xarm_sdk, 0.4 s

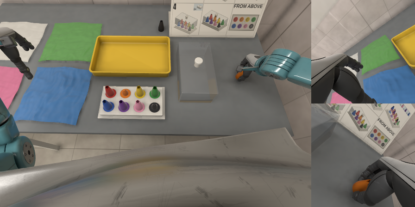R 432 -422 16, -1 1 -100, 90 -44 -1, 23, tips 15 26 124, 21 64 125, 4 64 125. L 481 330 183, 0 0 -100, -98 -19 0, 96, tips 15 12 123, 21 -106 124, 4 -106 125. Base. Head -9 66. Camera 118 -9 547, 40 -6 -91, -15 -99 0
right.set_servo_cartesian([431.5, -421.5, 15.9, -179.6, -0.1, 63.7])
right.set_gripper_position(205)
right.move_thumb(15.2, 25.8, 124.2)
right.move_index(21.1, 64.1, 125.2)
right.move_middle(4.2, 63.9, 125.1)
left.set_servo_cartesian([481.4, 330.0, 182.5, 180.0, -0.1, -79.3])
left.set_gripper_position(850)
left.move_thumb(15.2, 12.0, 123.1)
left.move_index(21.2, -105.7, 124.2)
left.move_middle(4.1, -106.2, 125.3)
base.move(0.0, 0.0, 0.0)
head.move(-8.6, 65.8)

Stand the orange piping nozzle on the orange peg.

right.set_servo_cartesian([431.5, -421.5, 33.7, -179.6, -0.1, 63.7])
right.set_gripper_position(72)
right.move_thumb(16.1, 34.8, 122.2)
right.move_index(20.7, 58.8, 123.6)
right.move_middle(4.4, 61.6, 124.3)
left.set_servo_cartesian([481.3, 330.0, 182.5, 180.0, -0.1, -79.3])
